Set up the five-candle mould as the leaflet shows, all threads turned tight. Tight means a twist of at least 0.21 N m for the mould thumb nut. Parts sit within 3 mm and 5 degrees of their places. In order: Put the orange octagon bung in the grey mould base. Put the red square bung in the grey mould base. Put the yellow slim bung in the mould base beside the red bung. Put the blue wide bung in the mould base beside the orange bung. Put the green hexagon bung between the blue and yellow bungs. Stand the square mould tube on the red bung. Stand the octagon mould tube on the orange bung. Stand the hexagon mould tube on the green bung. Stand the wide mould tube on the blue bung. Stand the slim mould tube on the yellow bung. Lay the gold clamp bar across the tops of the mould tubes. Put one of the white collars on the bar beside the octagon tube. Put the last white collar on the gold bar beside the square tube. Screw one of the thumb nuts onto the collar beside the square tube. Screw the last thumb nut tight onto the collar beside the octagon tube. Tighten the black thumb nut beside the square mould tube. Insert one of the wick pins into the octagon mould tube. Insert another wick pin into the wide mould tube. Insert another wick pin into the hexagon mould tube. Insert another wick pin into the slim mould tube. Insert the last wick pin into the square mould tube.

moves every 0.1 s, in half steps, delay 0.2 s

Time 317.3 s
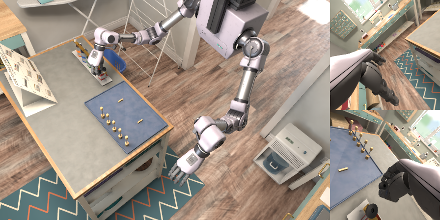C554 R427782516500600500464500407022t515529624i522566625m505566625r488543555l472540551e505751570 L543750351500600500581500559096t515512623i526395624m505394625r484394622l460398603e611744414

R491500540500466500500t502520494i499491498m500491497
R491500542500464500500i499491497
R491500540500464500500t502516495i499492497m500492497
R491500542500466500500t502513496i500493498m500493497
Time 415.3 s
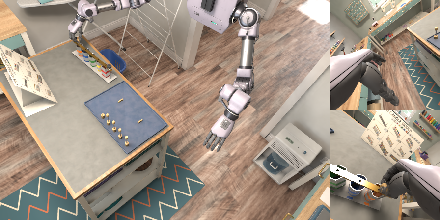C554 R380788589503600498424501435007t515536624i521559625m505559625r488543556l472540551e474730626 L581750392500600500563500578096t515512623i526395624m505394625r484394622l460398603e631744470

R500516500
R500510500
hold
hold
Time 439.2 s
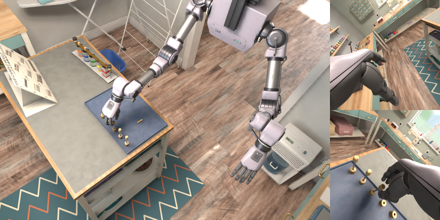C554 R457795435500600500445500417027t515526624i522568625m505568625r489540566l473538559e528737510 L609750356500600500563500578096t515512623i526395624m505394625r484394622l460398603e658744434

hold
Rt500502500i500498500m500498500
Rt500505500i500495500m500495500
hold
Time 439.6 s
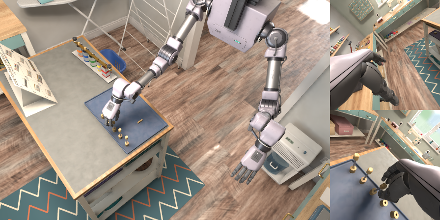C554 R457797435500600500445500417027t515526624i522568625m505568625r489540566l473538559e527736510 L609750356500600500563500578096t515512623i526395624m505394625r484394622l460398603e658744434

Rt500504500i499495500m500495500
Rt500504500i500495500m500495500
Rt500504500i499495500m500495500
Rt500504500i499494500m500495500
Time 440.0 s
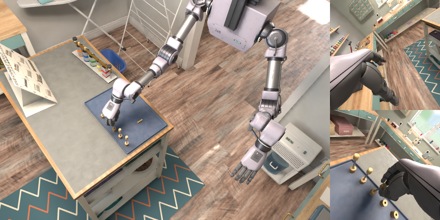C554 R457796435500600500445500417016t515531624i522562625m505562625r489540566l473538559e528736510 L609750356500600500563500578096t515512623i526395624m505394625r484394622l460398603e658744434

Rt500499500i499494500m500495500
Rt500504499i500498499m500499499
Rt501512496i500496498m500497498r500500498l500500498
Rt502519494i500495497m500495497r500500497
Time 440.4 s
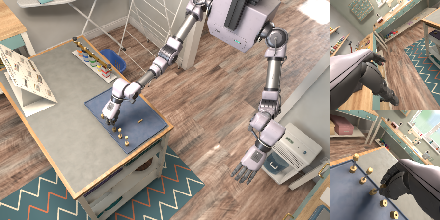C554 R457796435500600500445500417010t515531625i521557626m505557626r489540566l473538559e528736510 L609750356500600500563500578096t515512623i526395624m505394625r484394622l460398603e658744434

Rt502518494i499492497m500493497r500500497l500500497
Ri499491496m500492496r500500497
Rr500500497l500500498
Rr500500497l500500498
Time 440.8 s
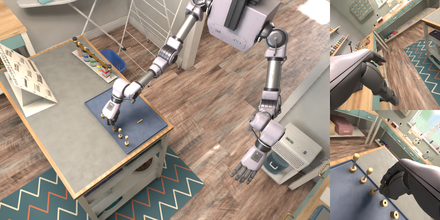C554 R457796435500600500445500417008t515535624i521558625m505558625r489540562l473538557e528736510 L609750356500600500563500578096t515512623i526395624m505394625r484394622l460398603e658744434

Ri499491497r500501497l500500498
hold
R500496500r500501498l500501498
R500480500
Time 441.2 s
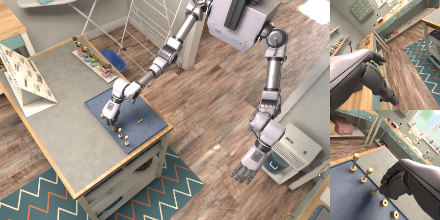C554 R457796435500600500445500417008t515535624i521558625m505558625r488541559l473538554e528736510 L609750356500600500563500578096t515512623i526395624m505394625r484394622l460398603e658744434

R500460500
R500448500r500501499l500501498
R500440500
R500420500
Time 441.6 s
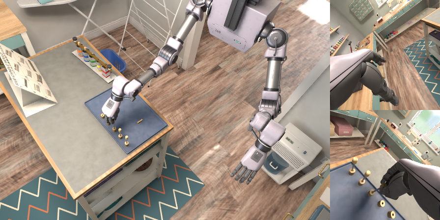C554 R457790435500600500445500417008t515535624i521558625m505558625r488542557l473539552e528737511 L609750356500600500563500578096t515512623i526395624m505394625r484394622l460398603e658744434

R498404502
R494400512
R487412530
R474444559500502498500
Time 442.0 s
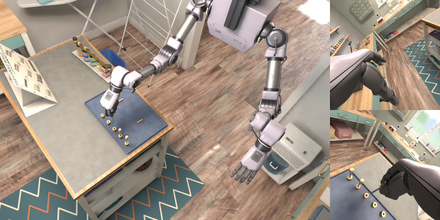C554 R457772436500600500445500417008t515535624i521558625m505558625r488542556l472540551e528736510 L609750356500600500563500578096t515512623i526395624m505394625r484394622l460398603e658744434

R463472583500504498500
R461494593502504500500
R459498595502504500500
R459500593
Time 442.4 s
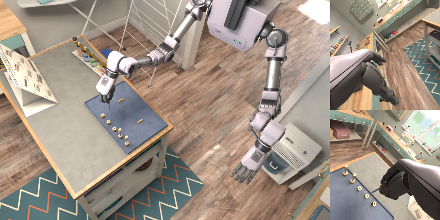C554 R450761450500600500443500418008t515535624i521558625m505558625r488542556l472540551e523739517 L609750356500600500563500578096t515512623i526395624m505394625r484394622l460398603e658744434

R459500595500504498500
R459502593
R459502595500504500500
R459500595500504500500
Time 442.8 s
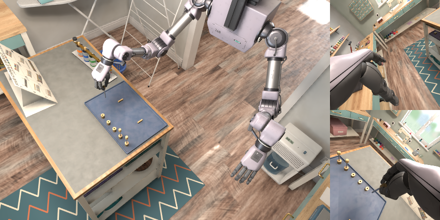C554 R442761471500600500441500419007t515535624i521558625m505558625r488542556l472540551e515743533 L609750356500600500563500578096t515512623i526395624m505394625r484394622l460398603e658744434

R459500595502504498500
R459500595502504498500
R459500593500504500500
R459500595500504500500
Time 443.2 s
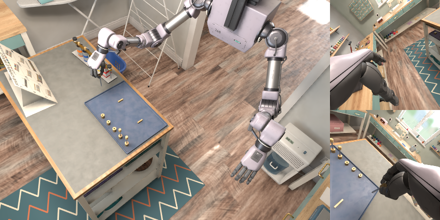C554 R433761492501600501439501421007t515535624i521558625m505558625r488542556l472540551e508743553 L609750356500600500563500578096t515512623i526395624m505394625r484394622l460398603e658744434

R457500597
R459500593500504500500
R459500595
R459500595500504500500
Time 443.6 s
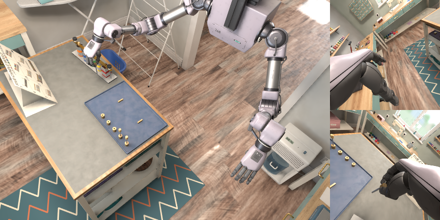C554 R424761513501600501437501423008t515535624i521558625m505558625r488542556l472540551e502737573 L609750356500600500563500578096t515512623i526395624m505394625r484394622l460398603e658744434

R459500595500504500500
R461500595500504498500
R463500589500504500500
R466500573
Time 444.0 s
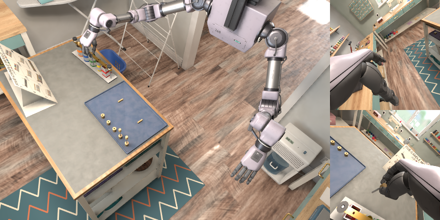C554 R415761534501600501434502425008t515535624i521558625m505558625r488542556l472540551e499727591 L609750356500600500563500578096t515512623i526395624m505394625r484394622l460398603e658744434

R476500555502502500500
R487498528
R496500510
hold
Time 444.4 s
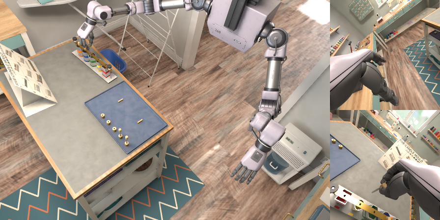C554 R408761549502600501433502426008t515535624i521558625m505558625r488542556l472540551e498719598 L609750356500600500563500578096t515512623i526395624m505394625r484394622l460398603e658744434

hold
B499499500
B493492500
B483482500
B475473499
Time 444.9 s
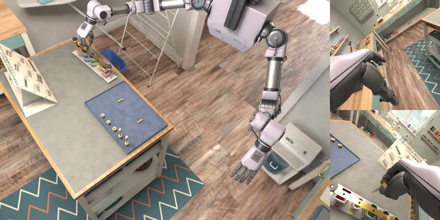C554 R408761549502600502433502426008t515535624i521558625m505558625r488542556l472540551e497719598 L609750356500600500563500578096t515512623i526395624m505394625r484394622l460398603e658744434

B474472499
B482480500
B492491500
hold
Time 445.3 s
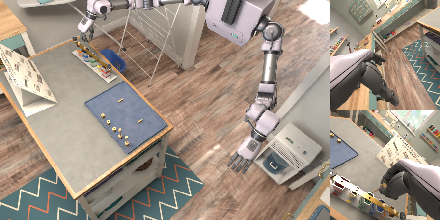C554 R406761564501600502433502426008t515535624i521558625m505558625r488542556l472540551e496719612 L606750370500600500563500578096t515512623i526395624m505394625r484394622l460398603e656744447

hold
hold
hold
hold
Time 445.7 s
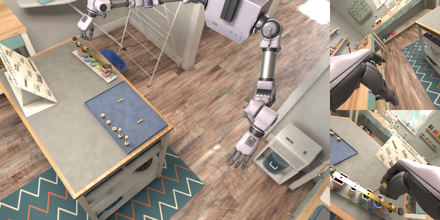C554 R406762566502600502433502426008t515535624i521558625m505558625r488542556l472540551e495719615 L606750372500600500563500578096t515512623i526395624m505394625r484394622l460398603e655744450

R500520500
R500540498
R502540498
R500526498
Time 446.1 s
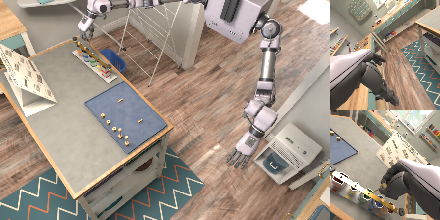C554 R406765566502600502433502426008t515535624i521558625m505558625r488542556l472540551e495720614 L606750372500600500563500578096t515512623i526395624m505394625r484394622l460398603e655744450

R498514500500500500500
R498510500
hold
hold
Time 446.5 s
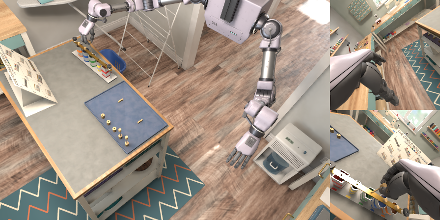C554 R406770566502600501433502426008t515535624i521558625m505558625r488542556l472540551e496723612 L606750372500600500563500578096t515512623i526395624m505394625r484394622l460398603e655744450

hold
R500504500
R502508500
R502510498
R500510500498500502500
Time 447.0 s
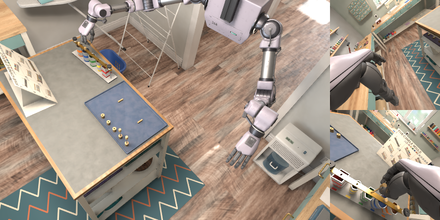C554 R406771566502600501433502426008t515535624i521558625m505558625r488542556l472540551e496724612 L606750372500600500563500578096t515512623i526395624m505394625r484394622l460398603e655744450

R498510500
R500508500500500500500
R500504498
R500502500
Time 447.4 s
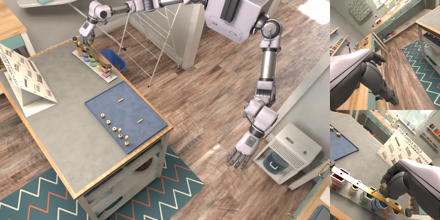C554 R406773566501600501433501426008t515535624i521558625m505558625r488542556l472540551e497724612 L606750372500600500563500578096t515512623i526395624m505394625r484394622l460398603e655744450

hold
R500500500
R500502500
R500518500
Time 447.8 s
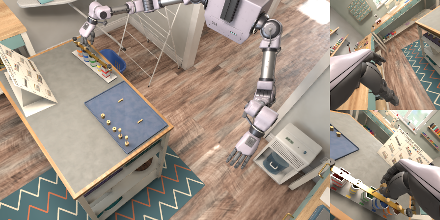C554 R406774566501600501433502426008t515535624i521558625m505558625r488542556l472540551e497725611 L606750372500600500563500578096t515512623i526395624m505394625r484394622l460398603e655744450

R500538500
R500548498
R500548500
R500546500
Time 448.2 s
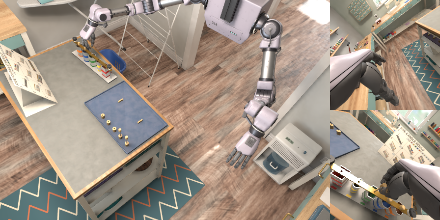C554 R406779566502600501433502426007t515535624i521558625m505558625r488542556l472540551e497727609 L606750372500600500563500578096t515512623i526395624m505394625r484394622l460398603e655744450

R500542500
R500534500
R500524500
R500520500
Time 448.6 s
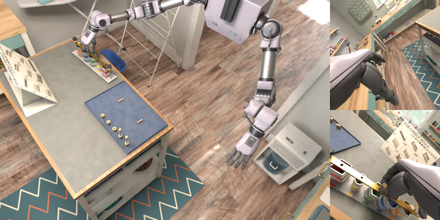C554 R406789566502600501433502426007t515535624i521558625m505558625r488542556l472540551e498731604 L606750372500600500563500578096t515512623i526395624m505394625r484394622l460398603e655744450

R500516500
R500510500
hold
hold
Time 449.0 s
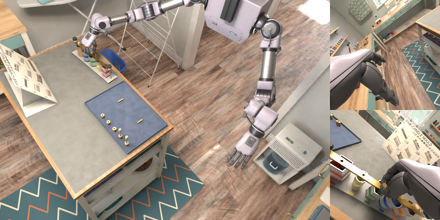C554 R406793566501600501433501426007t515535624i521558625m505557625r488542556l472540551e498732602 L606750372500600500563500578096t515512623i526395624m505394625r484394622l460398603e655744450

hold
R502502500t501508498i500495499m500496499
R502500500t500501500i500499500m500499500
Rt500499500i500501500m500501500
hold
Rt500500499i500501499m500501499
Rt500499500i500501500m500501500
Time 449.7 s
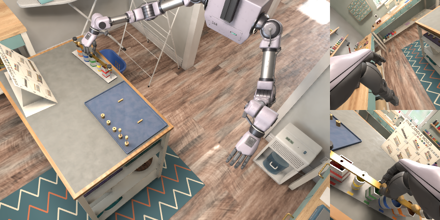C554 R406793566501600501433502426010t515533625i521559626m505558625r488542556l472540551e498732602 L606750372500600500563500578096t515512623i526395624m505394625r484394622l460398603e655744450

R500500500t500495500i501506500m500505500
Rt500493500i501507500m500509500r500498504l500499504
Rt500495500m500506500r500499505
Rt500498500r500499505l500499505
R500482500r500499505l500499505
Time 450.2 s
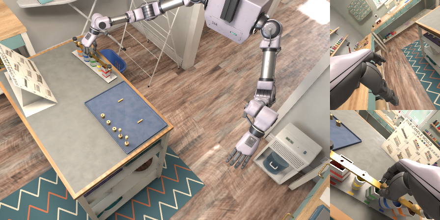C554 R406793566501600501433502426020t515529624i522564625m505564625r488542557l472539552e498732602 L606750372500600500563500578096t515512623i526395624m505394625r484394622l460398603e655744450

R500460500r500499504
R507452482r500500503
R521454455500498500500t500499500i500501500m500501500r500500502l500500501
R532470431
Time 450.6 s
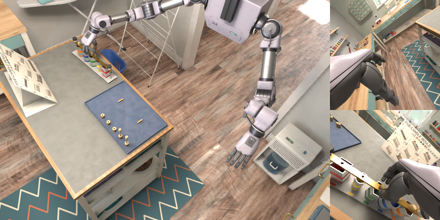C554 R406789566501600501433502426025t515527624i522567625m505567625r489540564l473538558e498731604 L606750372500600500563500578096t515512623i526395624m505394625r484394622l460398603e655744450

R535488417500496500500
R541498407
R541500405498496500500
R541500407498496500500
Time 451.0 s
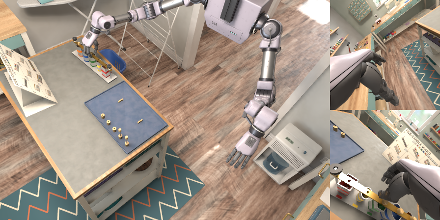C554 R412782552501600501434502425027t515526624i522568625m505568625r489540566l473538559e500734604 L606750372500600500563500578096t515512623i526395624m505394625r484394622l460398603e655744450

R539500409500496500500
R541500407500496500500
R541500407500496500500
R541500409500496500500
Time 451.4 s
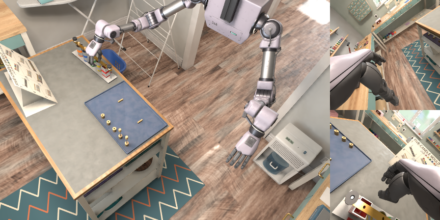C554 R421782532501600501436501423027t515526624i522568625m505568625r489540566l473538559e504742592 L606750372500600500563500578096t515512623i526395624m505394625r484394622l460398603e655744450

R541500407500496500500
R539500411500496500500
R539500411
R541500409500496500500
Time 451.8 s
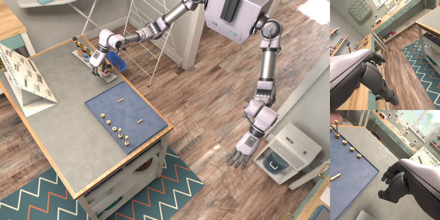C554 R430782511501600501438501421027t515526624i522568625m505568625r489540566l473538559e509748575 L606750372500600500563500578096t515512623i526395624m505394625r484394622l460398603e655744450

R541500409
R539500409500496500500
R541500407
R539500409498496502500
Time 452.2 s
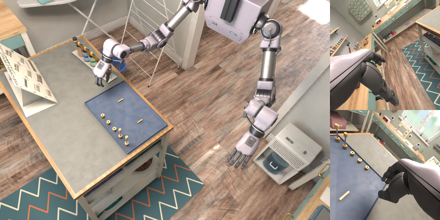C554 R439782491501600501440501420027t515526624i522568625m505568625r489540566l473538559e516749557 L606750372500600500563500578096t515512623i526395624m505394625r484394622l460398603e655744450

R539500409
R541500409500496500500
R539500413500496500500
R533500423
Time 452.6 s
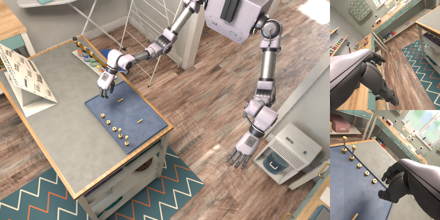C554 R447782470500600500443500418027t515526624i522568625m505568625r489540566l473538559e522745541 L606750372500600500563500578096t515512623i526395624m505394625r484394622l460398603e655744450

R526500439500498500500
R515500465
R506500488
hold
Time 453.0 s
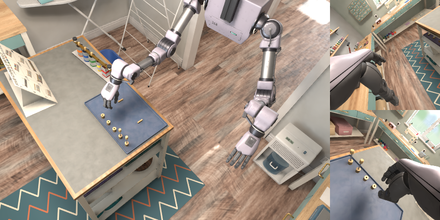C554 R455782453501600500444501417027t515526624i522568625m505568625r489540566l473538559e526738528 L606750372500600500563500578096t515512623i526395624m505394625r484394622l460398603e655744450

hold
B501502500
B506510500
B513523500
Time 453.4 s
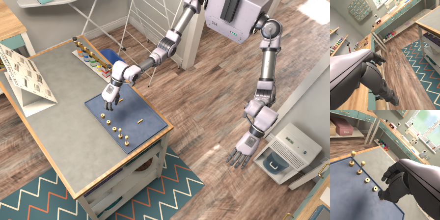C554 R456782452500600500445500417027t515526624i522568625m505568625r489540566l473538559e526738527 L606750372500600500563500578096t515512623i526395624m505394625r484394622l460398603e655744450

B520535500
B525544500
B525544501
B522538501
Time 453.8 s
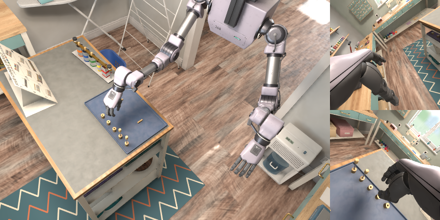C554 R460782440500600500445500417027t515526624i522568625m505568625r489540566l473538559e530738518 L611750360500600500563500578096t515512623i526395624m505394625r484394622l460398603e659744440

B516528500
B508514499
hold
hold
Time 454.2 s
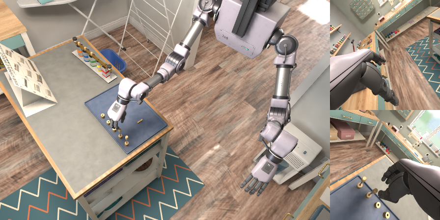C554 R467782422500600500445500417027t515526624i522568625m505568625r489540566l473538559e537738499 L617749343500600500563500578096t515512623i526395624m505394625r484394622l460398603e666744422

hold
hold
hold
R502514498
